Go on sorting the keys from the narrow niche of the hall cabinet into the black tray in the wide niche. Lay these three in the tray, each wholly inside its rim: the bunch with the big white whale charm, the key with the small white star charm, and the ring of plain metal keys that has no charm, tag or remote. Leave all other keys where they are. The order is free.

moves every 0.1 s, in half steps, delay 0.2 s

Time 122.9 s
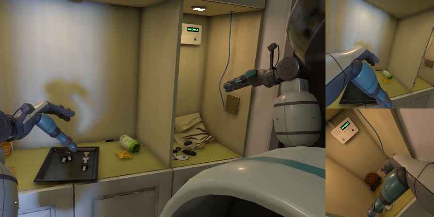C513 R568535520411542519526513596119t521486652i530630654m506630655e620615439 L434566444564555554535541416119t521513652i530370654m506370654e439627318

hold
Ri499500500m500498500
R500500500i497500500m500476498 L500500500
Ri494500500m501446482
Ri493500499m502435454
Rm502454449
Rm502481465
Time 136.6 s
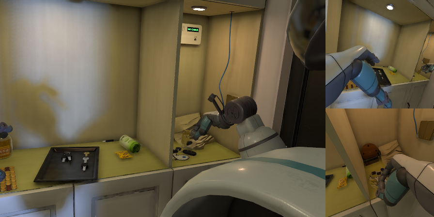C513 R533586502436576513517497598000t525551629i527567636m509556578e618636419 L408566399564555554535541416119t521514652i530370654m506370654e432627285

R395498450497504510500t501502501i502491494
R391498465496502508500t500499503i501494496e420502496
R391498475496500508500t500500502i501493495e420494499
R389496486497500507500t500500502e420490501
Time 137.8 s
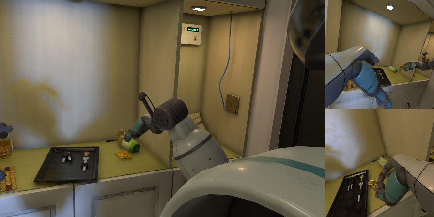C513 R468585488428568512519503598000t525549631i530566635m509556578e578629423 L408566399564555554535541416119t521514652i530370654m506370654e432627285

R393524526504492499500e469446535
R396528526504492499500e469444532
R400540525505492496500e472442533
R406550524505492496500e463454517
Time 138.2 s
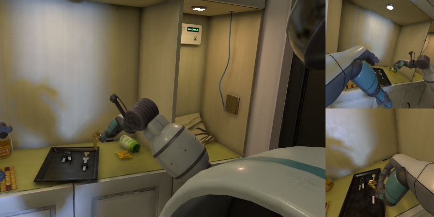C513 R445589493428569510514500599000t525549631i529565635m509556578e570617431 L408566399564555554535541416119t521514652i530370654m506370654e432627285

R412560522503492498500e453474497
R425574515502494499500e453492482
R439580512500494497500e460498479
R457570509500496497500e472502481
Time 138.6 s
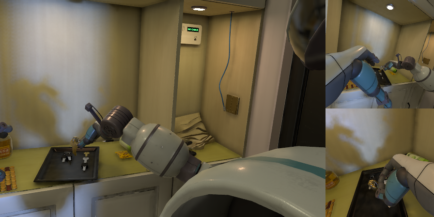C513 R424599498430571508508497600000t525549631i529565635m509556578e561607434 L408566399564555554535541416119t521514652i530370654m506370654e432627285

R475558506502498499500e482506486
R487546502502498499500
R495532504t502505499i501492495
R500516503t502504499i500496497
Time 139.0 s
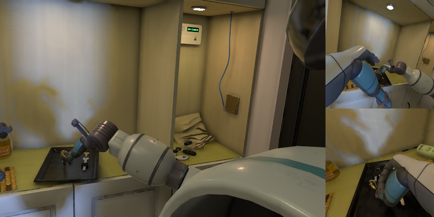C513 R414614499432573506505497600000t525549632i529565635m509556578e554607431 L408566399564555554535541416119t521514652i530370654m506370654e432627285

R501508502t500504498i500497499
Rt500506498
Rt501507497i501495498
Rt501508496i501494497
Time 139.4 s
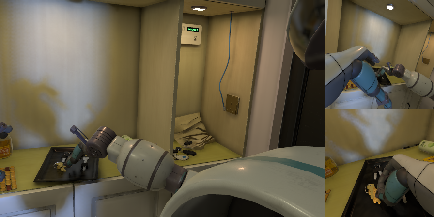C513 R413618499432573506504496600000t525549632i528563634m509556578e554608430 L408566399564555554535541416119t521514652i530370654m506370654e432627285

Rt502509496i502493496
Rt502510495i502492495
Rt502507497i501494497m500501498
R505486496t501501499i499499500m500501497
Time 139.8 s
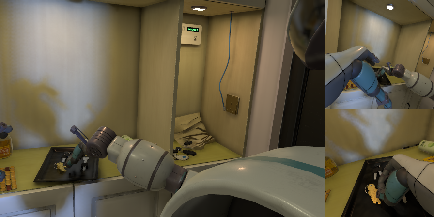C513 R413618500432573506504496600000t524549633i529564634m509556578e554608430 L408566399564555554535541416119t521514652i530370654m506370654e432627285

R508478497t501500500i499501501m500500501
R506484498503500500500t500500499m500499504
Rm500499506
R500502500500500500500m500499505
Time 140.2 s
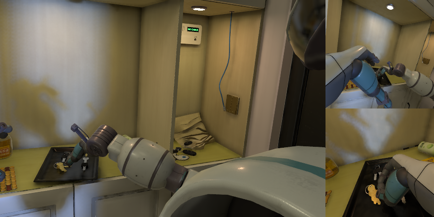C513 R414616499432573506504496600000t524549633i529564635m509556577e555608430 L408566399564555554535541416119t521514652i530370654m506370654e432627285

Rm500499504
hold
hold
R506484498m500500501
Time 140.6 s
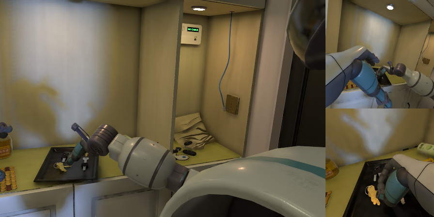C513 R414615499432573506504496600000t523548633i529565635m509555584e555608430 L408566399564555554535541416119t521514652i530370654m506370654e432627285

R515468497t501498500i500504500m500500503
R531450492499502498500t500495500i499508500m500500507
R549444486496502498500t500499500i499504500m500500507
R565442480496502498500t500497500i498505500e545502522
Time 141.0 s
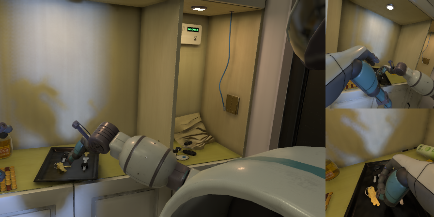C513 R415612499431573506505495600000t524548633i529566635m509554586e556608431 L408566399564555554535541416119t521514652i530370654m506370654e432627285

R578446478495502496500e554504523
R584450476492502496500t500494500i499506500e554506520
R584454476492502496500t500498500i499502500e553506519
R586456475492502496500t500496500i499504500e553504519
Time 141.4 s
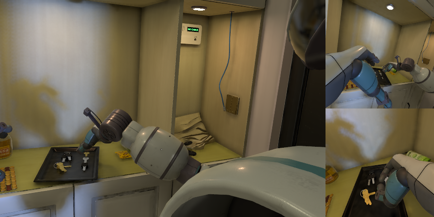C513 R428600495433574506507498600000t524544633i527573635m509554592e565609435 L408566399564555554535541416119t521514652i530370654m506370654e432627285

R586458475492502496500t501498500i500502500e552502517
R584462476492502496500t500495500i499505500e549500514
R576466479492500496500t500493501i499507500e545500512
R560474484493500497500t500492502i499507500e534498510
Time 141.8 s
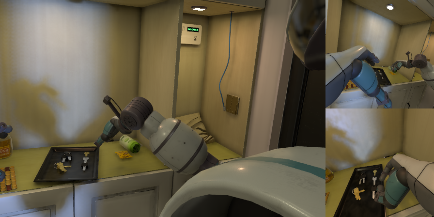C513 R447591490434575504509502600006t524540633i526578635m509554593e576611438 L408566399564555554535541416119t521514652i530370654m506370654e432627285

R539484489t500495500
R518494494496500498500t500498500
hold
R500500500
